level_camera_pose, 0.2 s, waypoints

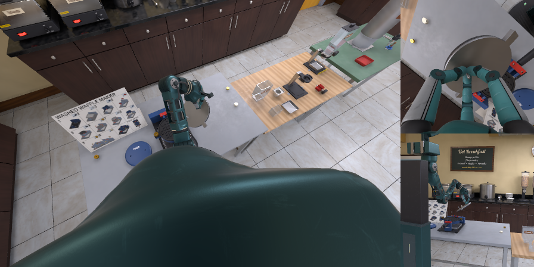R -7 584 452, 24 96 13, -78 27 -56, 0, tips 0 -9 151, 6 4 152, -5 3 152. Base. Camera 903, 0 90 43, 100 0 0
R498646363524596513422527444000t500500500i500500500m500500500 B500500500

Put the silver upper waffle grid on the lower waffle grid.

R480651360522596515424527441044t503530478i465475460m536484466 B499500500
